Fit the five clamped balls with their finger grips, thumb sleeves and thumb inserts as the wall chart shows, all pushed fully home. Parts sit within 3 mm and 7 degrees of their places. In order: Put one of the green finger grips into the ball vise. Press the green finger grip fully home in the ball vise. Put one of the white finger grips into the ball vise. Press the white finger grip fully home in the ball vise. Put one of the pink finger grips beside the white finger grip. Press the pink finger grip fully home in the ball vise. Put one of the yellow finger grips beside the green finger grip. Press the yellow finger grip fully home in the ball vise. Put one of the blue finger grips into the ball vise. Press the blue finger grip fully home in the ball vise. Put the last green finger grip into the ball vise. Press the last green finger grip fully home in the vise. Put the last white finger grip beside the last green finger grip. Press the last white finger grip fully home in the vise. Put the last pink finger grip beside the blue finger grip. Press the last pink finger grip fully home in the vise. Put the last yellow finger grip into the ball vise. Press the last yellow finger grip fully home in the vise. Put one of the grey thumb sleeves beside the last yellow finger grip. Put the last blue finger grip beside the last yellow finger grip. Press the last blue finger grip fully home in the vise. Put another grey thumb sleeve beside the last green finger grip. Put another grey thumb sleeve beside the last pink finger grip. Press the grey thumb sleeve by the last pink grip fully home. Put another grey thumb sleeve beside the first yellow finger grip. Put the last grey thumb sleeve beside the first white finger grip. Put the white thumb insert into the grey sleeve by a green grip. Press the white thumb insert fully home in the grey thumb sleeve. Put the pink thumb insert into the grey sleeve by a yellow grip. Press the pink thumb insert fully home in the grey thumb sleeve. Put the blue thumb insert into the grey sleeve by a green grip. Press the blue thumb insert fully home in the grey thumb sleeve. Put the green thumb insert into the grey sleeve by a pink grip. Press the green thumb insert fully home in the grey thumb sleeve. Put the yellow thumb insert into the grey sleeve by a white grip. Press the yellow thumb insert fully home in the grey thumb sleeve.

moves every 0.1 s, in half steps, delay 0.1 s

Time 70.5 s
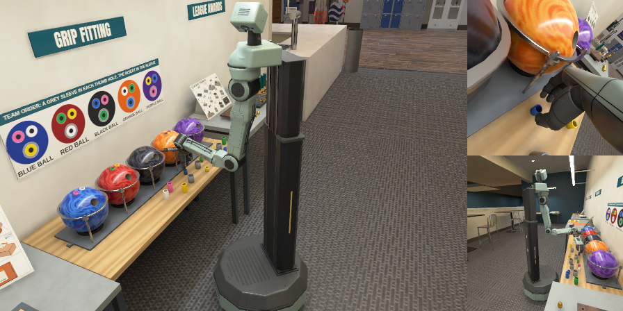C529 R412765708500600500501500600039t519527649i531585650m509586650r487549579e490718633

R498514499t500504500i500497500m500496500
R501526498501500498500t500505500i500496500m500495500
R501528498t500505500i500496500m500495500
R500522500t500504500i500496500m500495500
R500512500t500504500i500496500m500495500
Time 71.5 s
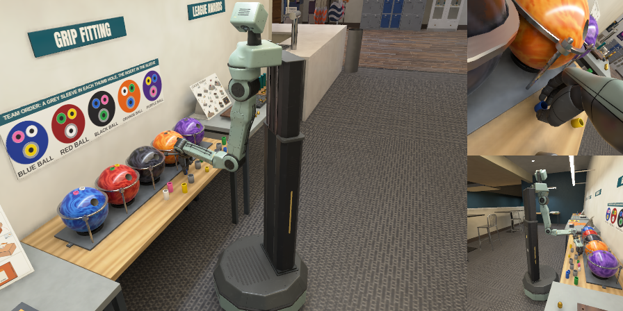C529 R412772707500600500501500600019t520536649i531575650m509574650r487549579e490718633

Ri500495500
Rt500505499i499500500m500497499
Rt501511497i499499499m500495498r500500498
Rt501510498r500500496
R501496498t501510498i500497499m500495498
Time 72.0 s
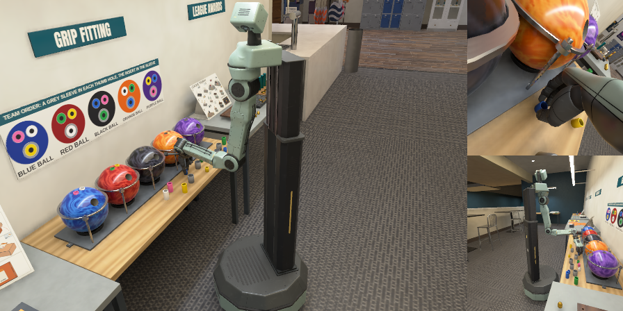C529 R412772707500600500501500600017t520538648i530574650m508573650r487549578e490718633

R500474491t500509498i500496499r500500497
R498448481499496502500r500500497
R494428466498490504500i499495499m500494498r500500497
R488418450500486504500t500511497r500501497
R476414447500484504500t500512496i499495498m499493497r500501497
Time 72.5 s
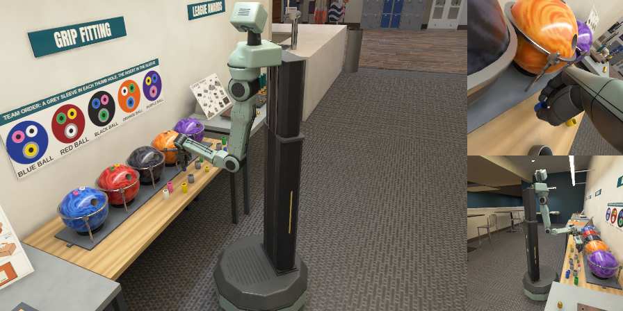C529 R411761703499600500498500600016t520538649i531573650m508573650r487549573e492718632

R466412454498484504500r500501497
R455412464497482503500r500501497
R445414472497480503500
R439414480497482503500
R434416485495482502500r500501499
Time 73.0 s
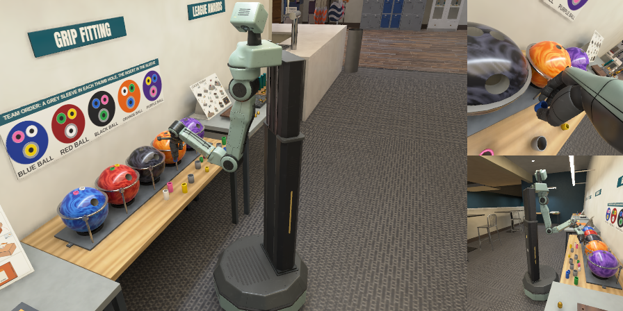C529 R399735691494600499480500598015t520539648i531573649m508573650r487550569e482716634

R428420489495480502500
R423426491497480501500
R417434493497482501500
R411444492495482502500
R405458491493482501500
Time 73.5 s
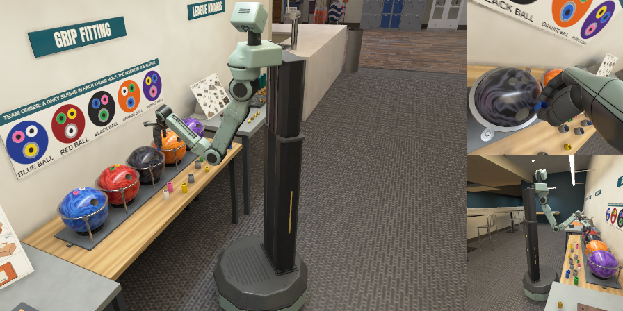C529 R380716688494600495464502593015t520539648i531573649m508573650r487551568e464709640

R404474493494484499500
R423494495496488500500t499511497
R449508496497492501500
R477510498499496502500
R494506499
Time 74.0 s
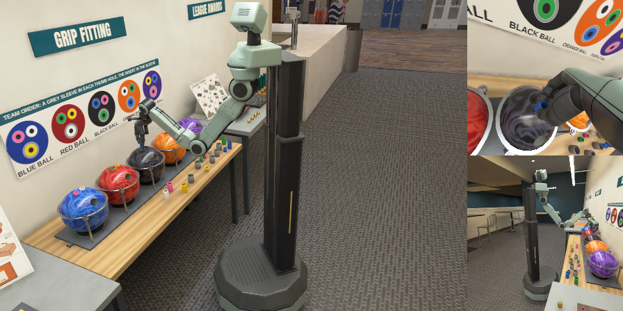C529 R358711686496599489452508587015t520539648i531573649m508573650r487551568e447698644

hold
hold
R500502500499500502500
hold
R502500501
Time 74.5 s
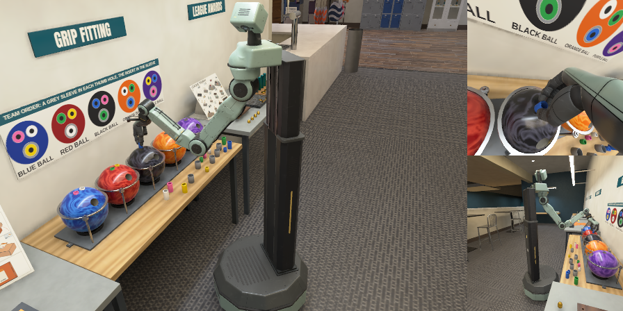C529 R357711686495599489451507587015t520538648i531573649m508573650r487551568e447699644

hold
hold
R500504500503500499500
R500510500
R498512499504500500500
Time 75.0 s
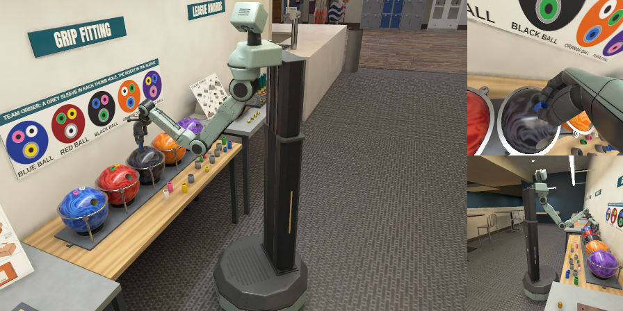C529 R357712686495599490451507587015t520538648i531573649m508573650r487551568e447699644

R500510500
R502510501
R503510503
R501510503
R500510500
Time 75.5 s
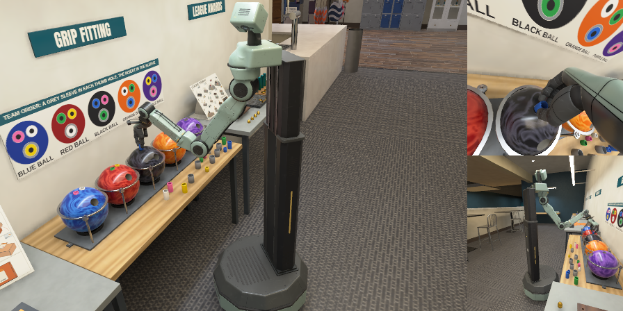C529 R357715686495600492451505587015t520538648i531573649m508573650r487551568e449700643

hold
hold
R500500500503500499500
R497504497512500492500t499505499i500498500m500497499
R495506491520500490500t500499500i500501500m500501500
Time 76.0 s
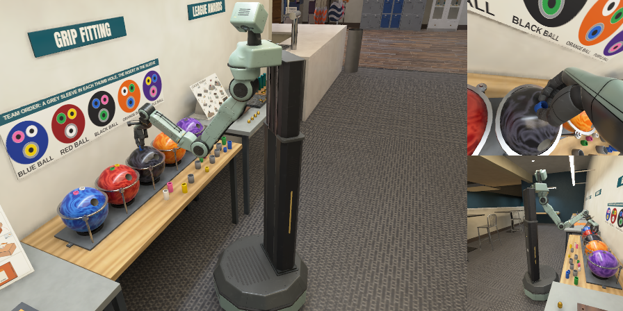C529 R357716686496600492451505587015t520538648i531573649m508573650r487551568e449700643

R495508491517500492500
R499510497i500501500m500501500
Rt500500499i500501500m500501500
Rt500499500i500502500m500502500
R499500497t500498500m500502500
